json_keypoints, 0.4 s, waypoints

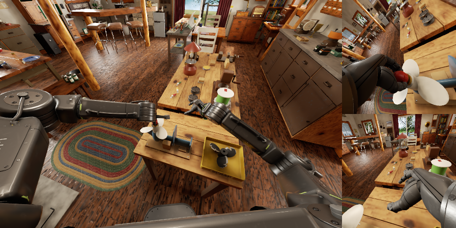R 571 -143 271, 33 63 -71, 88 -47 0, 40, tips 13 3 104, 13 75 105, 5 37 62, -8 34 55, -18 33 50. L 532 45 228, 0 0 -100, -100 -4 0, 25, tips 13 -20 104, 20 -57 105, 5 -57 105, -8 -36 47, -18 -35 43. Base. Camera 142 -16 715, 67 -5 -74, -8 -100 -1
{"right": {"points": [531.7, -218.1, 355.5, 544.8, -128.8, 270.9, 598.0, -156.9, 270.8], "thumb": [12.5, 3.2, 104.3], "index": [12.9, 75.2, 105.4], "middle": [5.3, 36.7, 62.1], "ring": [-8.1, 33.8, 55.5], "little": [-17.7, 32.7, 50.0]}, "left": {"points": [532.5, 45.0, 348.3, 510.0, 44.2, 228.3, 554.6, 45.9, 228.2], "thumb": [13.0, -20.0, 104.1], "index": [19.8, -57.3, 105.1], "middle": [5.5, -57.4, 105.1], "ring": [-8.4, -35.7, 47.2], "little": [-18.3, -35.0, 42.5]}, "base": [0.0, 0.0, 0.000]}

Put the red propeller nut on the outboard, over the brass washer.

{"right": {"points": [531.6, -217.8, 355.4, 544.8, -128.6, 270.9, 597.7, -156.6, 270.8], "thumb": [12.4, 3.3, 104.3], "index": [12.9, 75.3, 105.4], "middle": [5.3, 36.5, 61.8], "ring": [-8.1, 33.9, 55.0], "little": [-17.6, 32.7, 50.0]}, "left": {"points": [532.5, 44.9, 345.2, 519.7, 53.9, 225.3, 544.0, 36.5, 225.1], "thumb": [14.2, -36.9, 99.2], "index": [18.1, -48.0, 102.6], "middle": [4.9, -50.5, 102.4], "ring": [-8.6, -35.0, 47.2], "little": [-18.0, -35.0, 42.4]}}
